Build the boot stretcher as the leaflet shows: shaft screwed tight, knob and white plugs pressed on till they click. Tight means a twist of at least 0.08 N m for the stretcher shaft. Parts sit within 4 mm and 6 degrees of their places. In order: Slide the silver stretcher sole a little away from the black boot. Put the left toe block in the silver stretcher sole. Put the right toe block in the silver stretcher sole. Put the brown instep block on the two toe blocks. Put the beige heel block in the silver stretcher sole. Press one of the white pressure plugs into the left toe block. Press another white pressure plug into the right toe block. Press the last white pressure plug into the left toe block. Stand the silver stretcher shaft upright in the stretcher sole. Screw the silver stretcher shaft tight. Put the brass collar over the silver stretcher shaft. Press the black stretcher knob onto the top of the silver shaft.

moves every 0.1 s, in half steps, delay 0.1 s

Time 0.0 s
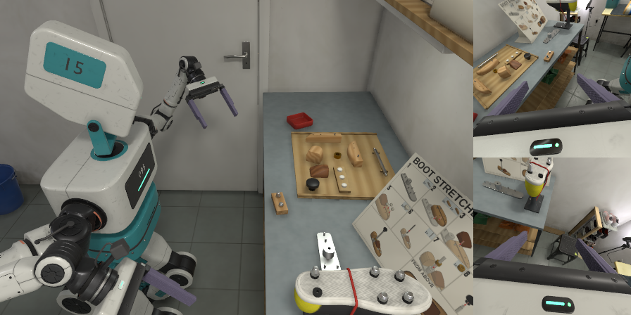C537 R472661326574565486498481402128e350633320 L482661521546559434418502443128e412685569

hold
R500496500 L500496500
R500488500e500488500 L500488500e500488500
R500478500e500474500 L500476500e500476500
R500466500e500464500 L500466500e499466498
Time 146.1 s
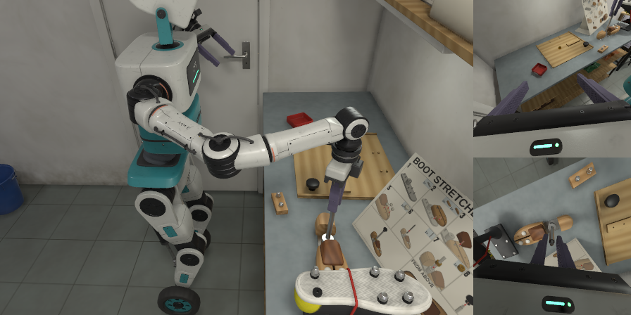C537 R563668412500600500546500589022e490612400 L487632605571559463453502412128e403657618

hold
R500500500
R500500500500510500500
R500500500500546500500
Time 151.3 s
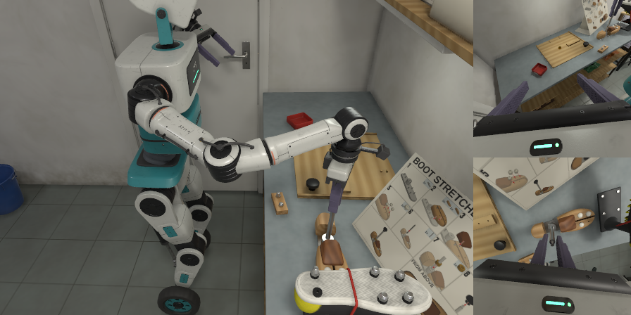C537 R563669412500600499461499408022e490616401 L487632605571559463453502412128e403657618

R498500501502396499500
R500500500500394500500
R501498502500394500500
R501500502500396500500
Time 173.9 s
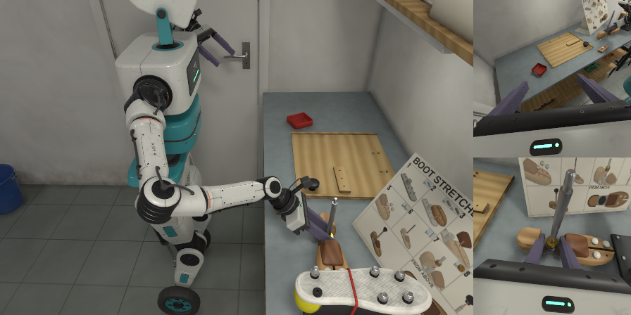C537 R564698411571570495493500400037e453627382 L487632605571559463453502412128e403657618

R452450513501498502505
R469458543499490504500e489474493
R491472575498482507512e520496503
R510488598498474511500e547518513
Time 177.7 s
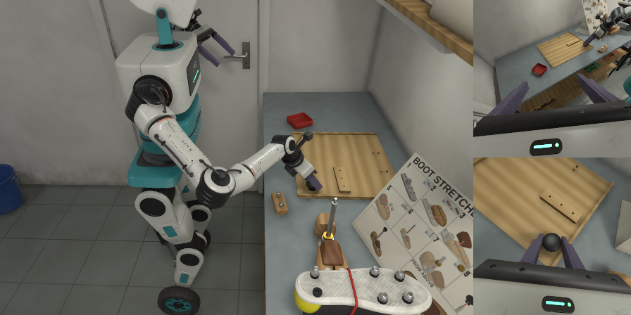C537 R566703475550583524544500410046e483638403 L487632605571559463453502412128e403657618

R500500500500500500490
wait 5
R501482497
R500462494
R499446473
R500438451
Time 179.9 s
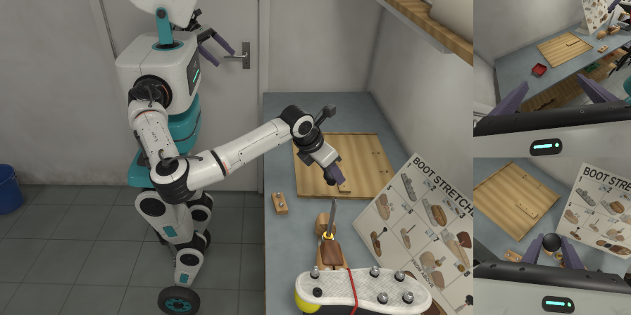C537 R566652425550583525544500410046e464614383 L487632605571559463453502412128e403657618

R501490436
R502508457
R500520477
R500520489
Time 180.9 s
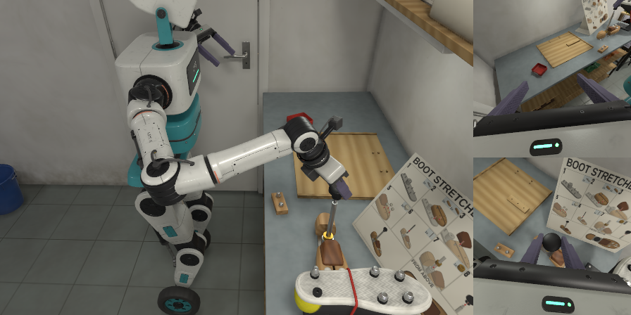C537 R566653412550583524544500410046e460613382 L487632605571559463453502412128e403657618

R500510500
R500510500
R500510500
R500510500
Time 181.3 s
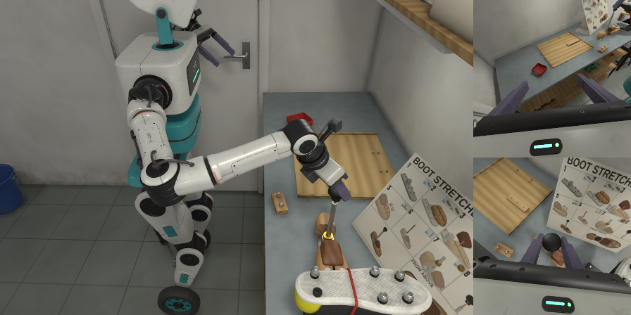C537 R565655412550583524544500410046e459614381 L487632605571559463453502412128e403657618

R499510498
R499510498
R499510498
R499512498
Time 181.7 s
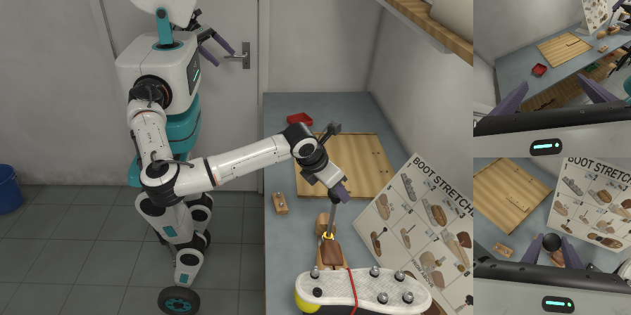C537 R565656412550583525544500410046e459614381 L487632605571559463453502412128e403657618

R499512498
R499510498
R499510498
R499514498
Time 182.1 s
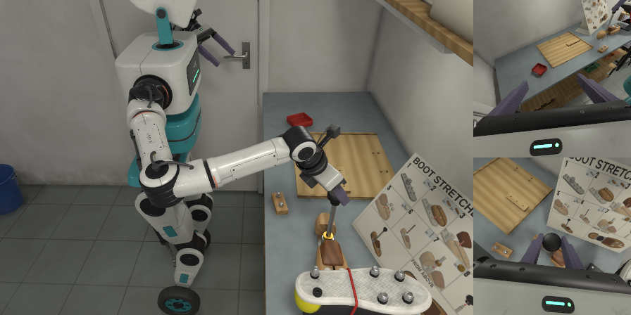C537 R565658412550583525544500410046e459615381 L487632605571559463453502412128e403657618

R499516498
hold
hold
R499514498
R499512498499500503514
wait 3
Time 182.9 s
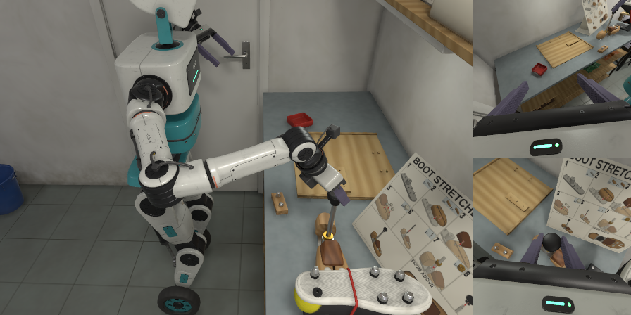C537 R565659413551583525544500410046e459615381 L487632605571559463453502412128e403657618

hold
hold
R501498502
hold
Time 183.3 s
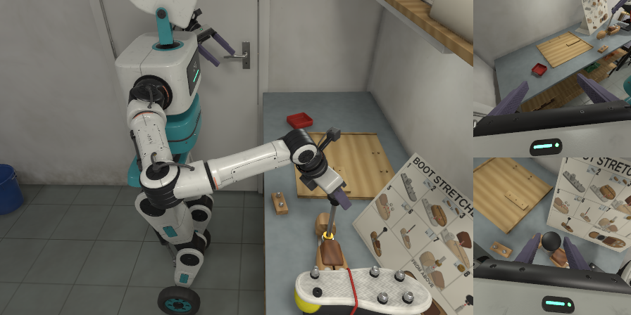C537 R565660412550583524544500410060e459615381 L487632605571559463453502412128e403657618

hold
R495484498
R487464494
R480448492
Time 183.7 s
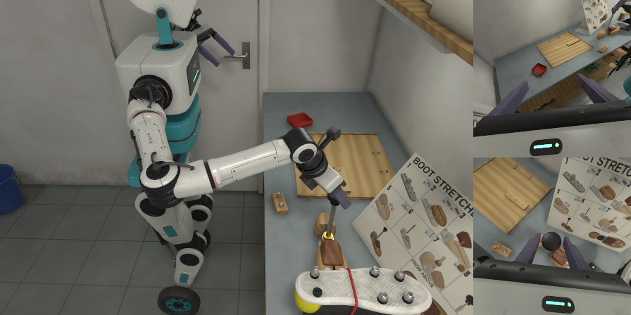C537 R565659412550583524544500410060e459615381 L487632605571559463453502412128e403657618

R476442492500500500514
R463438492
R450436492500500500532
R438434492
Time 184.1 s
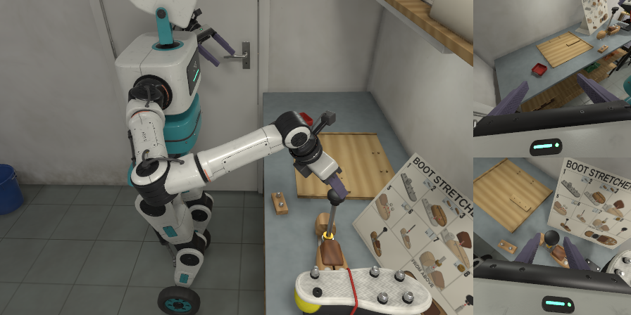C537 R559647410550583524544500410060e455611380 L487632605571559463453502412128e403657618

R435438496500500500540
R448452497
R465468498501498502500
R482484498
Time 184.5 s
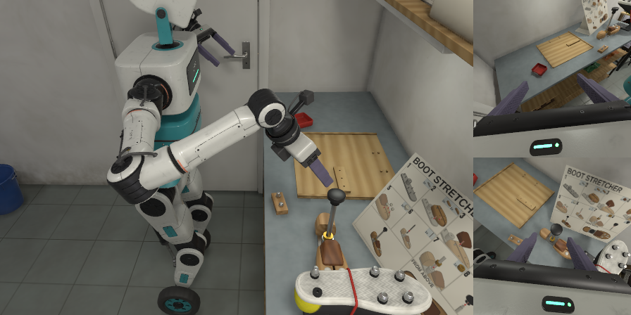C537 R546634409551583524543499410089e445607378 L487632605571559463453502412128e403657618

hold
hold
hold
hold
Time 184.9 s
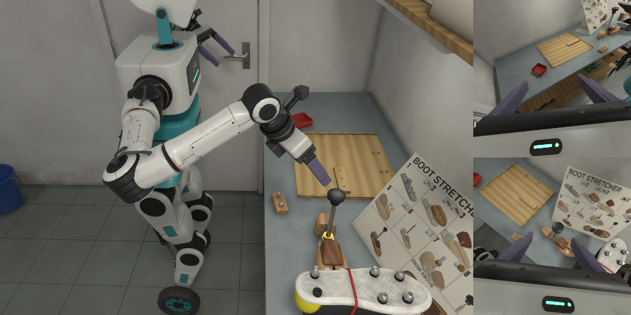C537 R544632409550583524544500410100e444607378 L487632605571559463453502412128e403657618

hold
hold
hold
hold
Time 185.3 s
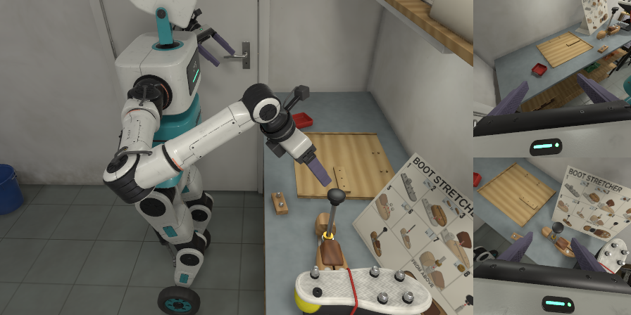C537 R544632409550583524544500410100e444607378 L487632605571559463453502412128e403657618

hold
hold
hold
hold
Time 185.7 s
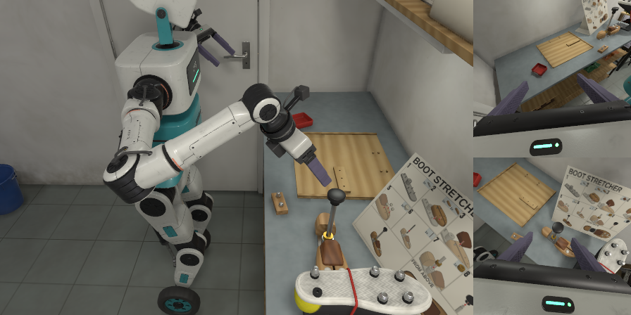C537 R544632409550583524544500410100e444607378 L487632605571559463453502412128e403657618

done
